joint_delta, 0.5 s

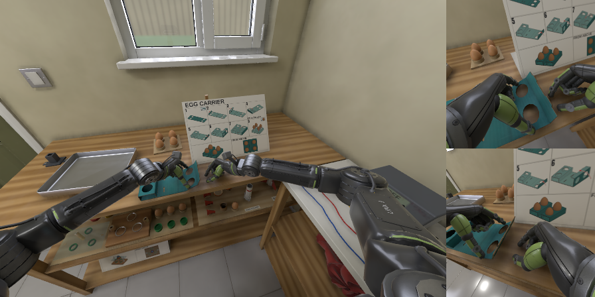R joints 63 47 -81 96 59 -27 74, 558 -85 15, 0 71 -71, 100 -1 0, 10, tips 15 29 124, 15 65 126, 6 43 74, -10 41 66, -21 39 60. L joints 67 29 -76 90 48 -50 75, 581 0 25, -1 -50 -87, -100 2 0, 70, tips 13 11 123, 14 -106 123, 6 -43 74, -10 -41 66, -21 -38 59. Torso joints 337. Base. Camera 106 -26 519, 76 -22 -61, -28 -96 0

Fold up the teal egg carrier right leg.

R495482508497478486520499t500500500i500500500m500500500r500500500l500500500 L476489494474482528497501t501501500i501500500m500500500r500500500l500500500 B500500500
